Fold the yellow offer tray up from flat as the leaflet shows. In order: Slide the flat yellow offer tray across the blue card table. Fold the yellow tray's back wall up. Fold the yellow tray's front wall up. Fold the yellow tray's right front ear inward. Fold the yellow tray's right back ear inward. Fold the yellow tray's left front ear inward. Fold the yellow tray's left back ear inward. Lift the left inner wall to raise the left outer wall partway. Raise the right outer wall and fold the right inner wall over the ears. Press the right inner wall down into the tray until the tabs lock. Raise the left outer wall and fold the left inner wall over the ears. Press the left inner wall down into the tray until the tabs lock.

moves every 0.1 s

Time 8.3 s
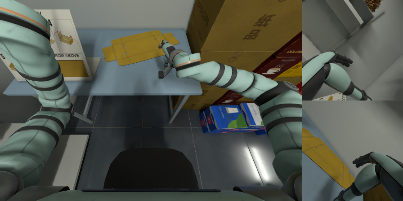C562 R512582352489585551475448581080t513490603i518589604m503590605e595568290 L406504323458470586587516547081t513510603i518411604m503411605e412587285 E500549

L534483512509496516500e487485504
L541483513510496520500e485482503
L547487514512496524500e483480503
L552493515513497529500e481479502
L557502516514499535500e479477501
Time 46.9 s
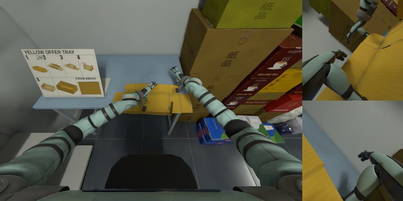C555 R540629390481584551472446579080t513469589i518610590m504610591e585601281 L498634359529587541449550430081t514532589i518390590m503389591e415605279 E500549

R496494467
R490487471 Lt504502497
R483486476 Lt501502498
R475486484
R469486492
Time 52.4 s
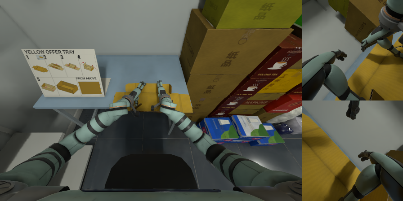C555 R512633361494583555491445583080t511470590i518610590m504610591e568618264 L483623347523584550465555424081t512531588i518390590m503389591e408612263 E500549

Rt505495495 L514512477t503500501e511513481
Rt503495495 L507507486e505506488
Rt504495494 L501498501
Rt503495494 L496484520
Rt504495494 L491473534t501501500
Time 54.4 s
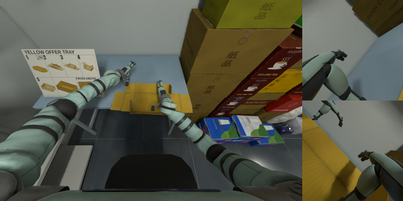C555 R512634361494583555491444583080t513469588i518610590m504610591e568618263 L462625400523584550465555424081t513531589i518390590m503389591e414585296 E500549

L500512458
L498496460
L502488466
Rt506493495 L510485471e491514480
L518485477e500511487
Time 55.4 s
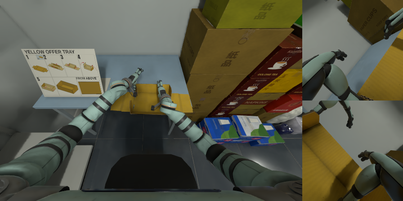C555 R512633361494583555491444583080t513468589i518610590m504610591e568618264 L479621377523584550465555424081t512531589i518390590m503389591e417605280 E500549

Rt506494495 L528507516e530497514
Rt509494494 L522512520e528494515
R501508500t504495495 L515513520t502501501e523492515
L507507512e513495509
Rt503495495 L501498500t501500500e501500500
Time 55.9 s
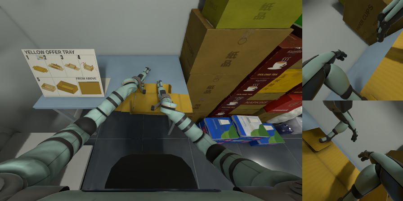C555 R512634361494583555491445583080t513468589i518610590m504610591e567618264 L489627386523584549465554424081t514532589i518390590m503389591e429602287 E500549

Rt501495495 L496486486t502500500
Rt499496495 L492476475t500500499
Rt499496495 L491471471
Rt497496495 L491470472t498500500
Rt500496496 L492469474
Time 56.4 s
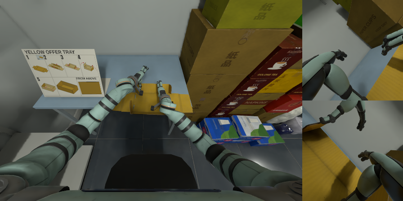C555 R512634361494583555492444583080t510469588i518610590m504610591e567618263 L486615374523584550465555424081t514532589i518390590m503389591e421606280 E500549

Rt501495496 L493472479
L496483488
Rt503495496 Lt498499500
Rt503495496
Rt504495496 Lt500499500
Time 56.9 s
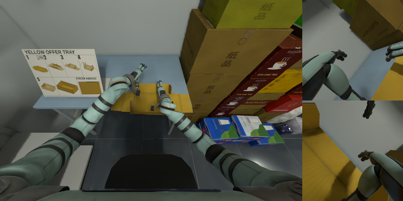C555 R512634361494583555492444583080t510469588i518610590m504610591e567618263 L484607368523584550465555424081t512531589i518390590m503389591e417606278 E500549

Rt505495496 Lt501500500
hold
Rt505495497 L500499501
Rt506495497 L501500502
L501500501
Rt505494497
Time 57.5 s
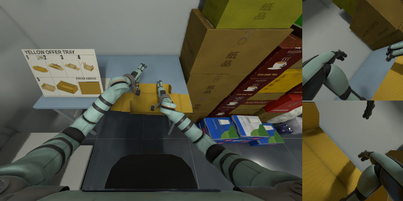C555 R512634361494583555491444583080t512469588i518610590m504610591e567618263 L484607369523584550465555424081t513531589i518390590m503389591e417606278 E500549

hold
L499499500
L487499491500499500500
L470500479501498500500
L460500472501498500500
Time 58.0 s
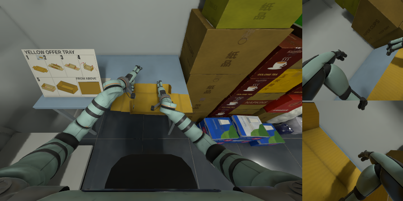C555 R512634361494583555491445583080t512468589i518610590m504610591e567618264 L475607362522583551467556424081t513531589i518390590m503389591e412608273 E500549

L457500470501498500500
L457501471501497499500
L458501471
Rt504495496 L460503470500498500500
L461506468501497500500
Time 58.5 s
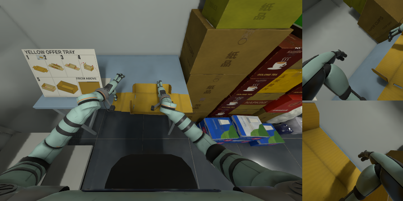C555 R512634361494583555491445583080t512468589i518610590m504610591e568618264 L452609346521582553471557423081t513531589i518390590m503389591e394607253 E500549

L467512464501497500500
Rt504495495 L474519461501497500500
Rt505495495 L481525460501497500500
Rt504495495 L487529460501497500500
Rt503495495 L490531460501497500500
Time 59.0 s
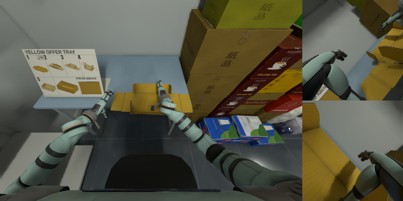C555 R512634361494583555491445583080t511469589i518610590m504610591e568618264 L440621325518581556475559423081t513531589i518390590m503389591e389607223 E500549

Rt502495495 L491533461501497500500
Rt500495495 L493538467501497500500
Rt499495495 L496543475501497499500
Rt498495495 L498548485
L500551495500498500500
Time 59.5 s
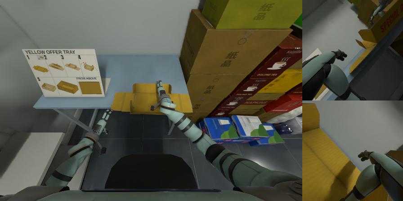C555 R512634361494583555492444583080t509469589i518610590m504610591e567618264 L437645311516579559479561424081t513531589i518390590m503389591e401608201 E500549

L502549504500497500500
L502543511500498500500
L502527520500499500500
L502508527
L502489522
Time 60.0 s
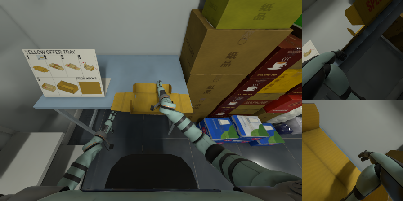C555 R512634361494583555492444583080t509469589i518610590m504610591e567618264 L438660319515578560482562424081t513531589i518390590m503389591e410616209 E500549

Rt500495495 L502474511
Rt500495495 L504467504
L506466501
L509467500
L512468500499501501500
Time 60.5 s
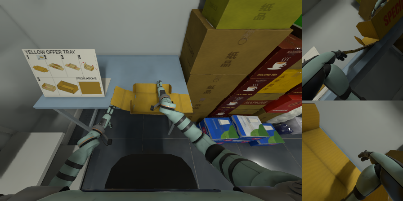C555 R512634361494583555492444583080t509469589i518610590m504610591e567618264 L440645321515579560482562423081t513531589i517391590m503389591e406615209 E500549

L516470501498501501500e494499506
L520473501498501501500i501498499e498502508
L523475502
L525478503499502500500i501498499
L528481503498502500500
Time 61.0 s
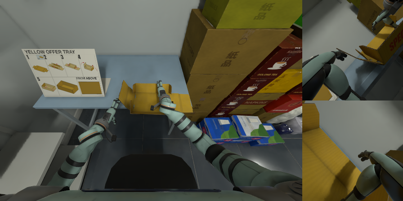C555 R512633361494583555492444583080t509469589i518610590m504610591e567618264 L452630322515581557479559422081t513531589i517390590m503389591e406616214 E500549

L529485503498501501500
L531489504498501501500
L532492504498502501500
L532496503498502501500
L532499503
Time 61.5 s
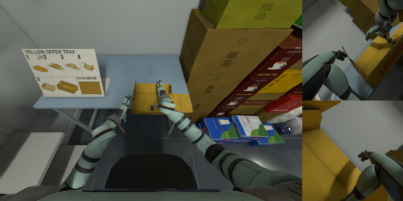C555 R512633361494583555492444583080t509469589i518610590m504610591e567618264 L468626323515583553477556420081t513531589i517390590m503389591e418622221 E500549

L523500502499501500500
L510500501499501500500
L491497506498500501500i502500500
L472492512496499501500
L464487516495498501500i502500500
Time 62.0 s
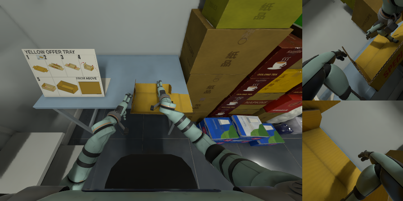C555 R512633361494583555492444583080t509469589i518610590m504610591e567618264 L464624327515585550477552418081t513531589i518389589m503389591e418623225 E500549

L463483518494498502500
L468477519494498502500e474490530
L474471520495497502500e479489534
L484477515i499500500e488492526
L494489506499499501500
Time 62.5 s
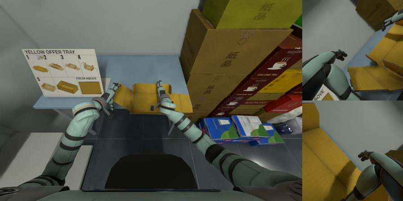C555 R512634361494583555492444583080t509469589i518610590m504610591e567618264 L450613335511589543479545413081t513531589i519389589m503389591e406618240 E500549

hold
hold
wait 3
L502500501
hold
hold
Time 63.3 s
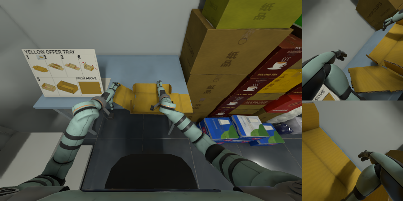C555 R512634361494583555492444583080t509469589i518610590m504610591e567618264 L450613335510590543479544413081t513531589i518389589m503389591e406618241 E500549

L517496512498505501500
L532494525496510501500
L536493531496512501500
L536494531496512502500
L536497530495512502500
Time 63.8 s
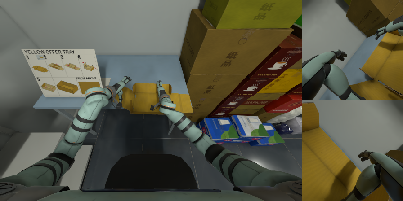C555 R512634361494583555492444583080t509469589i518610590m504610591e567618264 L462611345515592537466540415081t513531589i518389589m503389591e410614260 E500549

L536500530495511502500
L535506530495508503500
L534511530494506504500
L533514530493506504500
L531517529493506504500
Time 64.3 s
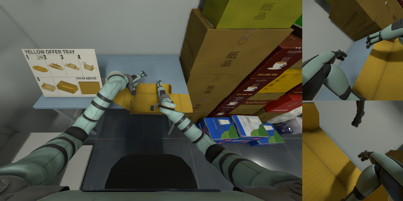C555 R512634361494583555492445583080t509469589i518610590m504610591e567618264 L482616363513597522449526418081t513531589i518389589m503389591e422605281 E500549

L525526523494505503500
L518535517496504503500
L509542509497504502500
L502543502498503501500
L500526494501501499500
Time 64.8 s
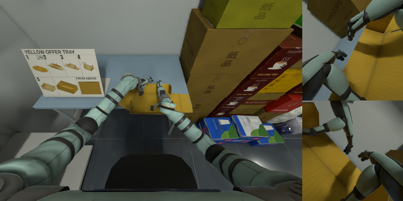C555 R511633361494583555492445583080t509469589i518610590m504610591e567618263 L490636370510599513442516420081t513531589i518389589m503389591e430602287 E500549

L500506487504500498500
L500496484505500497500
L500495484504500497500
L500496483504500497500i500502501
L500498484504500497500
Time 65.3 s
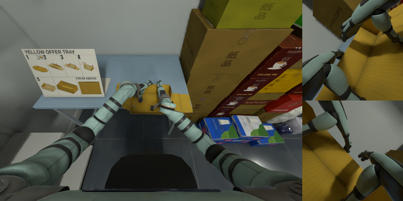C555 R512634361494583555492444583080t509469589i518610590m504610591e567618263 L490636363515597520443525422081t513531589i517388588m503389591e426609278 E500549

L500503490504501497500i501504503
L500507497504501497500
L500509499504500497500
R504505501 L500510499504500498500i501505505
R506491501 L500508500502500499500i501507506
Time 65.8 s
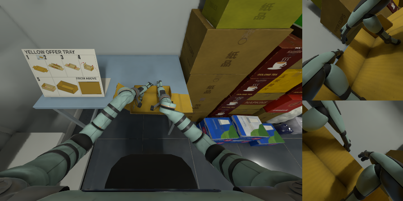C555 R512633361494583555492444583080t509469589i518610590m504610591e567618264 L490637361522593529445536425081t512531589i518386586m503389591e424612273 E500549

R508475501 Li501508507
R508463501t500497497 Li501509507
R506460500t501499499e507495508 Li501510508
R505460499t503500500 Li501511508
R508464497 Lt501499501
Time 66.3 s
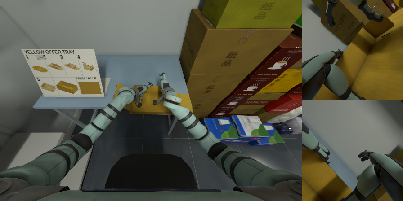C555 R515616361494581558492441581080t511469589i518610590m504610591e569617266 L490637360522593529445536425081t513532588i518389589m503389591e424612272 E500549

R522476488 Li501510507
R537490477501499500500 Li501507504
R544497472e543500471 Li500504503
R545498471500499500500 Li500503502
R543499471500499500500 Li500501501
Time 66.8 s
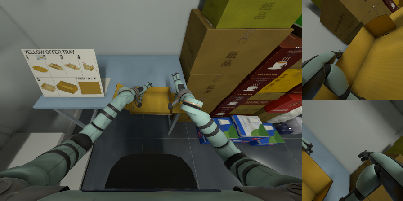C555 R534609349493580559491441580080t512469589i518610590m504610591e586616255 L490637360521594528444535425081t513531588i518394593m503389591e424612273 E500549

R541501470500499500500 Li501501501
R537508466500499500500 Li501500500
R532514463501498500500 Lt502499502i501500500
R524521460e523487446 Li501499500
R517527459500499500500 Li501499500
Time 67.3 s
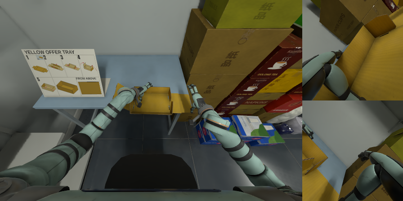C555 R551613333491580560489439579080t512469589i518610590m504610591e603611229 L490637360521594528444535425081t513531588i518393591m503389591e424612273 E500549

R512530460500499500500 Li501499500
R509532461500499500500 Lt501499502i501500500
R507535464500499500500
R507539468500499500500 Li501501500
R505544479500499500500
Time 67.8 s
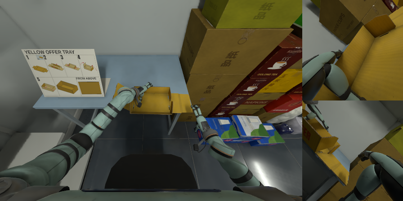C555 R558634310490579560488439578080t512469589i518610590m504610591e598607201 L490637361521594527444534424081t513531589i518390590m503389591e424612273 E500549

R503548490500499500500
R501550498500499500500 Li501500500
R500548504500499500500
R500534514500499500500
R500518524 Lt502499501
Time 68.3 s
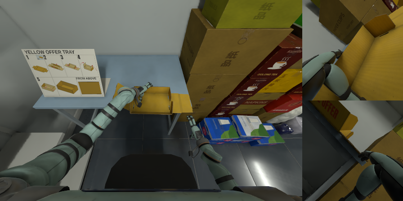C555 R559659311489578561486438577080t512469589i518610590m504610591e582615199 L490637361520594527444534424081t513531589i518390590m503389591e424612274 E500549

R501506529
R501496528
R500482518
R499471507
R496467502 Lt501499502
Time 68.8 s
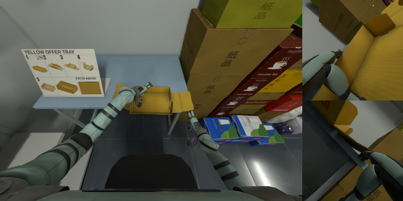C555 R559654321489579561486438578080t512469589i518610590m504610591e589616210 L490638360520594527444534424081t513532588i518390589m503389591e424612273 E500549

R495469500m500501500e523489505
R496480499 Li500500501
Rm500501499
hold
hold
R500498500 Li501502501
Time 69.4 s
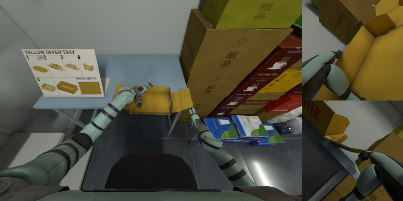C555 R558646322489579560486439578080t512469589i518610590m503610591e595613211 L490638361520594527444534424081t513532589i517389589m503389591e424612273 E500549

R499495500t500503502i500496503m500498502
R493482501500497500500t500508507i500491507m500492507
R487469502500495500500t500511509i500487509m500488509
R482465504500495500500t500510508i500488509m500488509
R478468505500494500500i500488508m500487508 Li501502501
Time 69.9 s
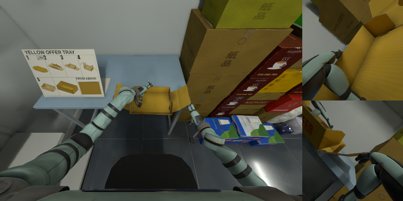C555 R553636323486579560482438577080t512478597i518598599m503600599e602610217 L490638361520594527444534424081t513532589i518390589m503389591e424612273 E500549

R473472506500494500500t500504503i500494504m500492505
R470476507500494500500t500504502i500494503m500494503
R469480508500494500500t500506502m500496501 Lt501498502i501501501
R469484507500495500500t500507503m500499500
R480489505500497500500t500509504i501498501m500499500 L499506500502499498500
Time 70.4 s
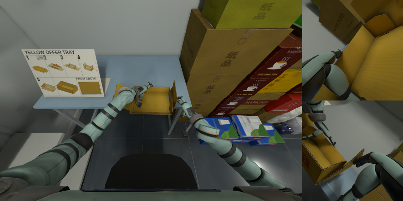C555 R537624326480579558474438574080t512486602i517588604m503590605e603611231 L490638360520594527444534424081t513531588i518390589m503389591e424612273 E500549

R491494501t500514504i500494501m500497500
R494497497502505500500t501520504i500489503m500494501e484511493 L499505499503499499500
R491499495504512500500t501497499i501503499m500500501e464523480 Lt501498503
R489500494505516501500i502507498e452525475 L499505499502499498500i501500502
R488500493505517501500i502510497
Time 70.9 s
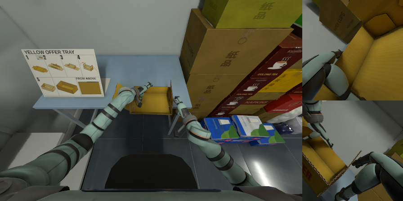C555 R533622326486576563483436574075t513498606i517584606m503588605e589618226 L489638360519594528445534423081t513531589i518390590m503389591e424612273 E500549

R489501494505516500500i502508498 L499506500
R490502495504516500500 Li500503502
R490501498502517500500e455507489
R490500501500516500500e464505501 Li500504502
R492498505498514500500e473504510
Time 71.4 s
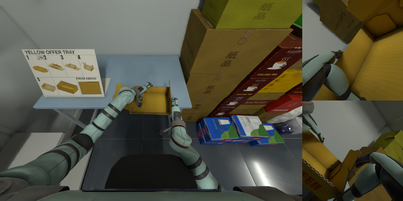C555 R528623324507572569508431572080t513489603i518592603m503590605e565624218 L489638361520594528446534423081t513531589i518389590m503389591e425612273 E500549

R494496508496511500500i501501500e479504517 Li500503501
R497494514492505501500i501500500e487503525 Lt502498502
R499493520489500502500e495502532
R499493522492496501500t500501501i501499501e506501535 Li499501501
R498495521496493500500t500502501e517499533
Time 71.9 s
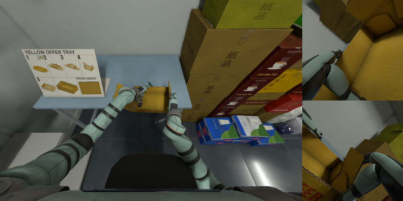C555 R527621331511580559516440579080t513488603i518592603m503590605e561626232 L489638361520594527446534423081t513531589i518391590m503389591e425612273 E500549

R497497513498489500500i500498501e529497526
R495499505499485500500t501504502e535494517 Li500501501
R493500501498482500500t501505502 Li501501501
R492501500496482500500i502500500
R492502501494483499500t502506502
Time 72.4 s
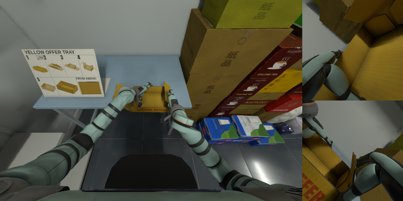C555 R523621335495584555493445583080t512487602i516590604m503590605e576623242 L489638361520594527446534423081t513531589i517390590m503389591e424612273 E500549

R492503501492484499500i503498501
R492504501490486498500t502506502 Li502501501
R492505502488489497500i503498501
R493506502485492496500
R494507502484495495500i502498501e497493526
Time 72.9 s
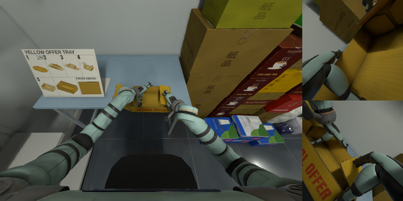C555 R520624335489592538472461588080t513490603i518590604m503590605e583618254 L489638361520594527446534423081t513531589i517390589m503389591e424612273 E500549

R495507502483498495500
R497506502484499495500t501503501
R500504497491493497500i499500500 Li502501502
R504503493498487499500t501502500
R507502492501484501500t500501500i498501499m501498500
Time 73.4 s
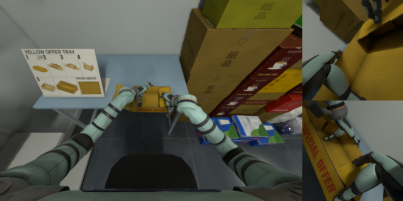C555 R520627334493599515458483589080t514493604i519588605m503592605e584615261 L490638361520594527446534423081t513531589i518389589m503389591e425612273 E500549

R507502492502483502500t499499499m501497500
R507503496502483502500t499497499m500496500
R507503501503483502500t499497499m500496501 Li501503502
R506502504503483503500t499497500 Li500503502
R506502506503484504500i500504499
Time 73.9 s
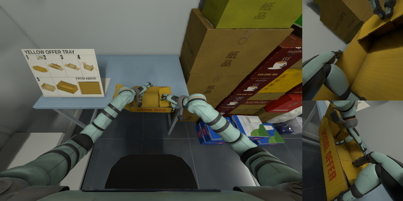C555 R522628332485597517435477572080t513491603i518586605m504590605e598608261 L489637361520594528446534423081t513531589i518389590m503389591e425612273 E500549

R505503513503489504500m500497501 L499506499502498499500i500503501
R503503520504495505500i500503499 L498506500502496499500
R502503524504497505500 L497506501502495499500t502498503
R501503526504498505500m499499500 L497506501502495498500i500501501
R501504526504498505500 L497506501503495498500
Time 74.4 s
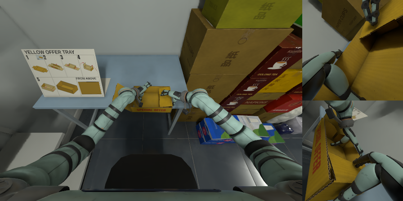C555 R524629344473594522427465559080t513489603i518590604m504588605e599604266 L488638361518594528450534420081t512531589i518392590m503389591e427614271 E500549

R501503523504498505500 L497506501503495499500i500500501
R501502514m499500500
R500500505 Li499500500
hold
Rm499499501 Lt503498502
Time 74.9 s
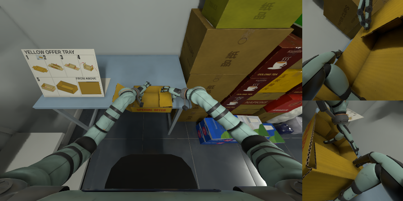C555 R524630350468591525428460556080t513489603i518589604m504589605e598603269 L488637361516594529453534418081t512531589i518390590m503389591e428615270 E500549

R499500500501500501500t500504502i500497501
R498498500504498504500t500507501i500495501m500499500
R496497499507496507500t500506501m500499500
R497498499506497505500t500505500i500496501m501500500
R499499499503498503500t501507501i500496501m500498500
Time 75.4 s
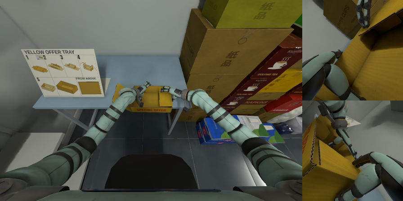C555 R523629350460587530429450550080t512494604i517586605m503589605e598604267 L488638361516594529453534418081t513531589i517390590m503389591e428615270 E500549

R499500500502498501500t501509502i500495501 Li501500500
R499500500501498499500t501510502i500494501m500496500
R499500500500498497500
R498501500499498496500
R498502500498498496500
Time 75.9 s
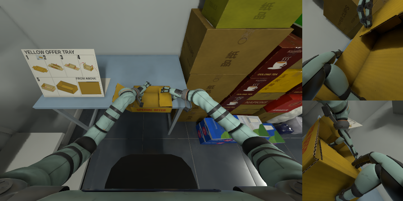C555 R523630350462587530426452546074t512497605i517582606m504585605e598603268 L488638361516594529453534418081t513531589i518390589m503389591e428615270 E500549

R498502500498498496500
R498502501499497496500i500496501
R498502500500497496500m500499500
R498502500499498496500 Li500500501
R498502500499498496500i501496500
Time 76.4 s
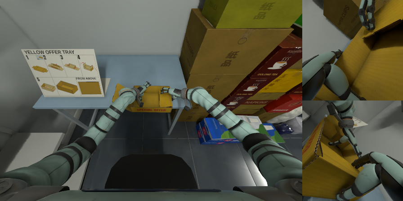C555 R523631350467590526421458544070t512500605i517581606m504585605e599601271 L488638361516594529453534418081t513531589i518390589m503389591e428615270 E500549

R499502500500498496500
R499502500500498497500
R499503500500497497500m500499500 L499506499502499498500i499502501
R500503500499497496500t500504500i500496501
R500502500499498496500
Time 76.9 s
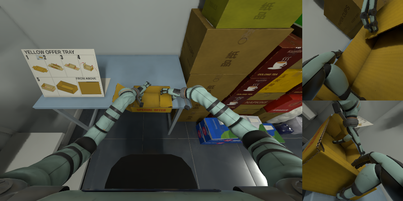C555 R524632350471592525416463540067t513502606i517580605m504584605e599599273 L488638361517594529454534418081t512531589i518390590m503389591e428615270 E500549

R499501499500498497500i500496501 Lt504498503
R499501499500498497500i500495500m500499500
R500502500500498496500
R500502500500497496500t501502500m500499500
R501501500500497496500t500503499m500498500 Lt504498502i500501500
